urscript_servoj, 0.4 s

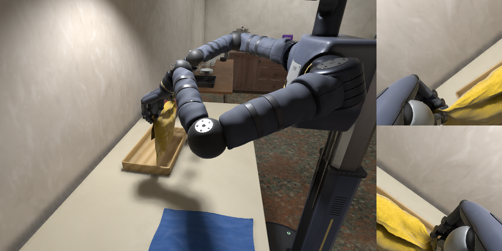R joints 99 43 -104 106 55 -65 74, 599 -160 1060, 6 0 -100, 100 0 6, 0, tips 15 39 123, 22 49 125, 2 46 125, -13 47 122, -27 49 109. L joints 68 26 -64 102 36 -91 62, 598 72 1060, 6 0 -100, -100 0 -6, 0, tips 14 -40 124, 23 -51 126, 4 -50 125, -13 -47 122, -28 -49 109. Torso joints 764. Base. Camera 302 801 1409, 19 -88 -44, -98 -21 -1
servoj([1.7242, 0.7509, -1.8156, 1.8539, 0.9578, -1.1333, 1.2930]) # right
rq_move(255) # right
set_thumb([0.015, 0.039, 0.123]) # right
set_index([0.022, 0.049, 0.125]) # right
set_middle([0.002, 0.046, 0.125]) # right
set_ring([-0.013, 0.047, 0.122]) # right
set_little([-0.027, 0.049, 0.109]) # right
servoj([1.1805, 0.4553, -1.1211, 1.7749, 0.6198, -1.5865, 1.0782]) # left
rq_move(255) # left
set_thumb([0.014, -0.040, 0.124]) # left
set_index([0.023, -0.051, 0.126]) # left
set_middle([0.004, -0.050, 0.125]) # left
set_ring([-0.013, -0.047, 0.122]) # left
set_little([-0.028, -0.049, 0.109]) # left
set_torso([0.764])
set_base([0.000, 0.000, 0.0000])

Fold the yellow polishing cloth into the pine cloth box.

servoj([1.7092, 0.7735, -1.8413, 1.7243, 0.9872, -1.0226, 1.1751]) # right
set_thumb([0.019, 0.063, 0.112]) # right
set_index([0.019, 0.032, 0.118]) # right
set_middle([0.005, 0.039, 0.121]) # right
set_ring([-0.013, 0.048, 0.122]) # right
set_little([-0.028, 0.049, 0.109]) # right
servoj([1.2010, 0.3318, -1.1459, 1.5836, 0.5825, -1.5160, 1.0465]) # left
set_thumb([0.019, -0.069, 0.110]) # left
set_index([0.019, -0.034, 0.118]) # left
set_middle([0.005, -0.042, 0.121]) # left
set_ring([-0.013, -0.048, 0.122]) # left
set_base([0.000, 0.000, -0.0002])
